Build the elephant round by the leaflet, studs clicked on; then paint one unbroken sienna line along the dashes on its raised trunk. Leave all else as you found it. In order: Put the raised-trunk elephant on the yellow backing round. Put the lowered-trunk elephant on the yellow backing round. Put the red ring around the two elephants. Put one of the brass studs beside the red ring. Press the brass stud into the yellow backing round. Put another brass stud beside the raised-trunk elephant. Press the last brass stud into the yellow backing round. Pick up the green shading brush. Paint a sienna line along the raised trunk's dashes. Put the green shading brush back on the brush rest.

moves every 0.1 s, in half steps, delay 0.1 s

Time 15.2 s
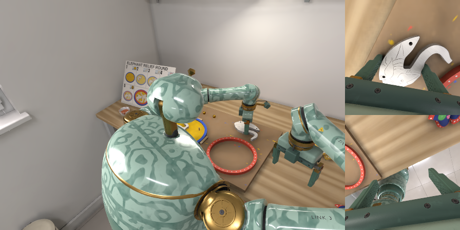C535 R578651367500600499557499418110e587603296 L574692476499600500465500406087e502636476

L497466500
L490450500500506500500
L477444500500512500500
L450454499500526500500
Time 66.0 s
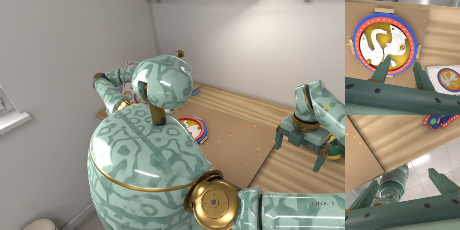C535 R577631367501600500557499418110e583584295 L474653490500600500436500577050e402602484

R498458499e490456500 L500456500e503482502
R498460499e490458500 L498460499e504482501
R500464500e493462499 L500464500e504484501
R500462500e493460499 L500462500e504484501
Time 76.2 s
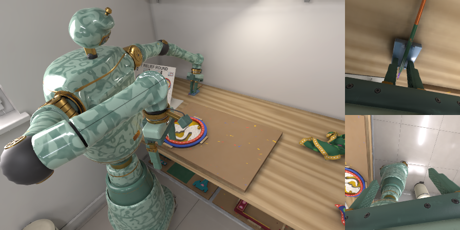C535 R479613367500600499465499406110e421565324 L510692590475593472576500434020e470602577

hold
hold
hold
hold
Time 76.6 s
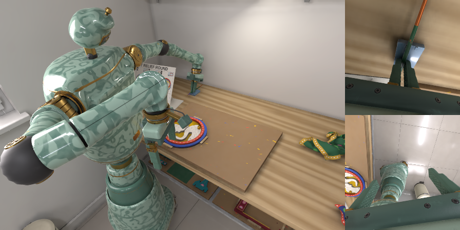C535 R479613367500600499465499406110e421565325 L510692590475593472575501434008e470602577

hold
L500492497
L500476497
L501450498
L505434491
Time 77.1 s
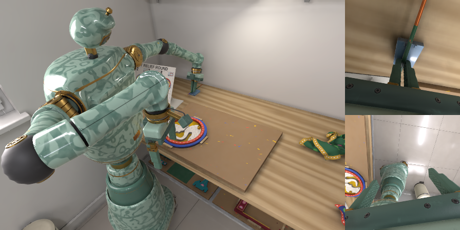C535 R479613367500600499465499406110e421565325 L511687590475593472576500434008e469597579

L517430475502502497500
L532436456505506494500
L545444439506508492500
L553448427507508491500
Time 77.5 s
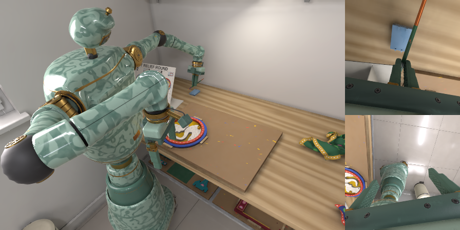C535 R479613367500600499465499406110e421565325 L516675583478594476574500432008e467586580

L551448423509510489500
L545450421509512489500
L534452418506516489500
L525456413504520488500
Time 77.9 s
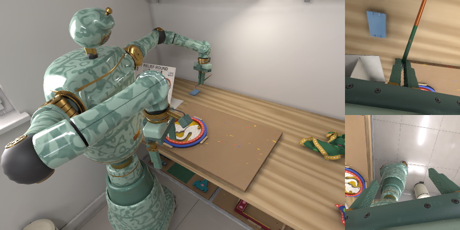C535 R479613367500600499465499406110e421565325 L526665566483597484568500427008e468586580

L513458409506524487500
L501458404506528487500
L491460404504532488500
L486462402504534488500
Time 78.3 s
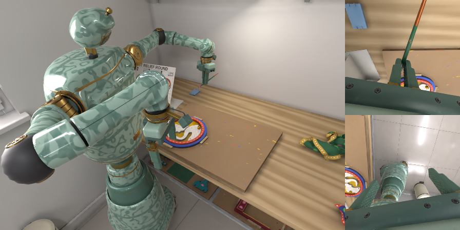C535 R479613367500600499465499406110e421565325 L529655544491599492550497413008e469587579

L483464402506534489500
L481464404506534489500e532546479
L484466411506532492500e538546474
L487470423505528494500e542538469
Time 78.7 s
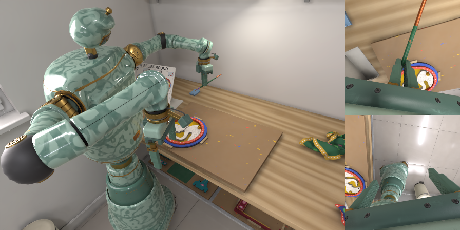C535 R479613367500600499465499406110e421565325 L526648526497600497530498405008e475596575

L491480447504520495500e529532477
L494488469502512497500e519520482
L496496486501506498500
hold
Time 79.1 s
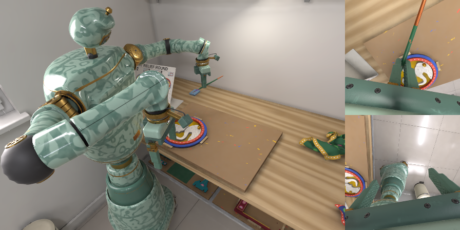C535 R479613367500600499465499406110e421565325 L525644516500600500517500401008e480600571

hold
hold
hold
L498498499 B500497504
B501493512
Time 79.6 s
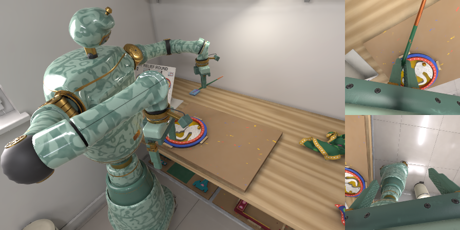C535 R479613367500600499466499406110e422565324 L524644516500600500517500401008e479600571

B503487521
B504481529
B505476538
B506471546
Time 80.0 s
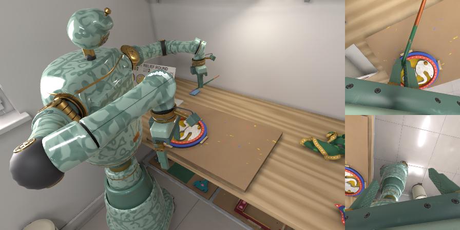C535 R486613366500600499474499404110e432565319 L518644518500600500525500403008e468600570

B507466554
B508462560
B509459566
B510455571
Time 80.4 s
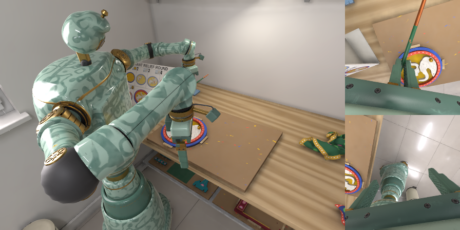C535 R498613366500600499491499400110e453565310 L504644521500600500541500409008e446600564

B511452576
B512450580
B512449582
B512448584
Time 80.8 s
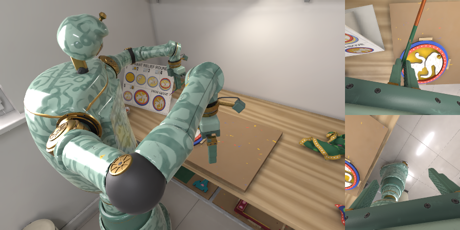C535 R515613369500600499514499401110e484565305 L484644522501600500561500421008e418600550

B513447584
B513447583
B512448583
B512450581
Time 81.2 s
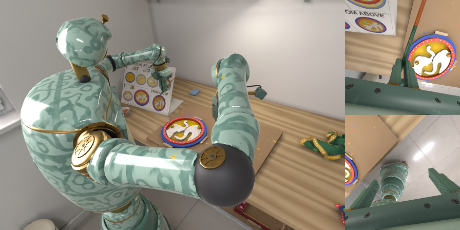C535 R531613377500600499538499408110e517565307 L464644517500600500579500439008e393600528

B511451578
B510454573
B510457568
B509461563
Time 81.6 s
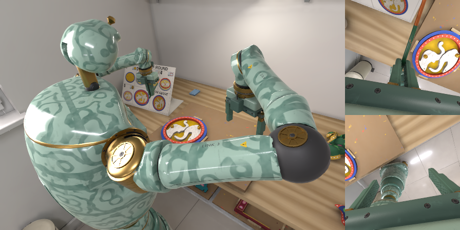C535 R544613387500600499557499418110e546565316 L448644509500600500590500457008e376600504

B508465556
B506469549
B505473541
B504479533
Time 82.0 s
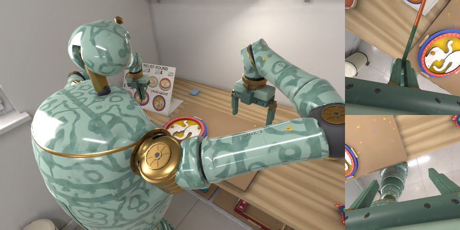C535 R551613395501600499569499428110e563565325 L438644502500600500596500471008e368600486

B503485525
B502490516
hold
hold
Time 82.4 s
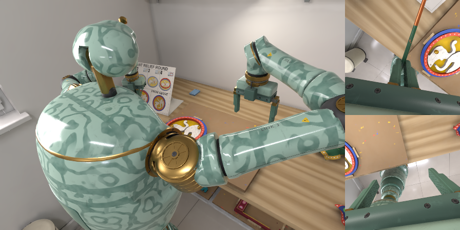C535 R553613399501600500573499431110e569565329 L435644499500600500597500476008e365600480

hold
hold
hold
L491504508503494502500
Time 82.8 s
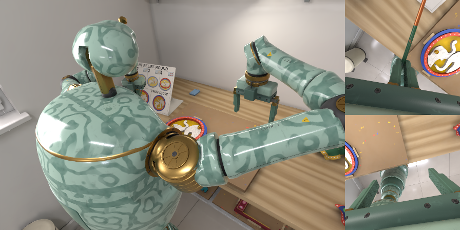C535 R553613399501600500572499431110e569565329 L435644499500600501597500477008e366600480

L479512524509488505500
L461524546519478508500
L446532562527470511500
L437536573534464512500
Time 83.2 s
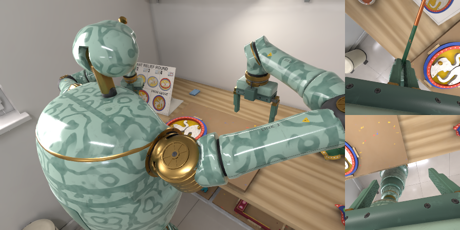C535 R553613399501600500572499431110e569565329 L427649508493599512599508491008e362599478

L432538579538462510500
L431538581539462508500
L430538582541462507500
L431538581543462503500
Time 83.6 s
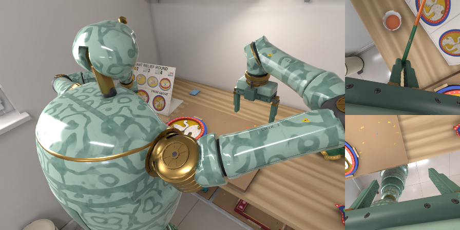C535 R553613399501600500572499431110e569565329 L412657525480592535597513522008e358596476

L432536579543464501500
L440532570540470501500
L449526559534476499500
L463518540524484499500
